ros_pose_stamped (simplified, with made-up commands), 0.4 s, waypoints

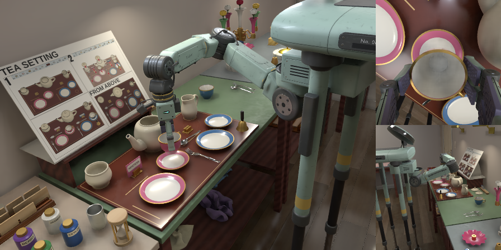R 489 311 104, -1 0 -100, 83 -56 0, 71. Base. Camera -219 843 643, 66 -57 -49, -69 -72 -9
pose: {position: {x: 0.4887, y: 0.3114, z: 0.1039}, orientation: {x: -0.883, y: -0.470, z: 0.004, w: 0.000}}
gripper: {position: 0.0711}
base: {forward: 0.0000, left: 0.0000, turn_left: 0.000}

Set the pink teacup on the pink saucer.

pose: {position: {x: 0.4875, y: 0.3126, z: 0.0924}, orientation: {x: -0.883, y: -0.469, z: 0.003, w: 0.002}}
gripper: {position: 0.0615}
base: {forward: -0.0001, left: -0.0003, turn_left: 0.000}
